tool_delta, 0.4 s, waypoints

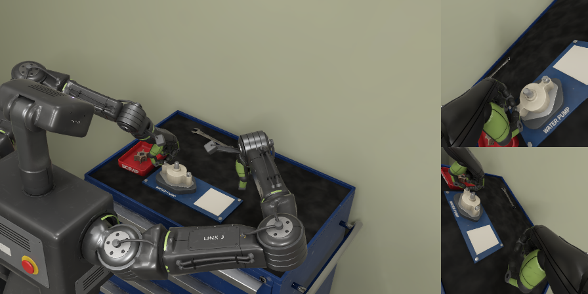R 115 1008 1219, 0 100 -1, 5 1 100, 10, tips 17 29 107, 18 64 108, 6 44 74, -10 40 66, -21 39 60. L -103 1092 1393, -1 100 0, -73 -1 -69, 2, tips 18 -34 106, 19 -58 107, 6 -43 70, -10 -41 63, -22 -40 57. Base. Camera 2111, 3 59 81, 100 -6 0

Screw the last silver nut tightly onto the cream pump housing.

R499500500500500500499t500500500i500500500m500500500r500500500l501500499 L501499500500500575498t501491495i501507497m500500495r500499496l501499497 B500500500
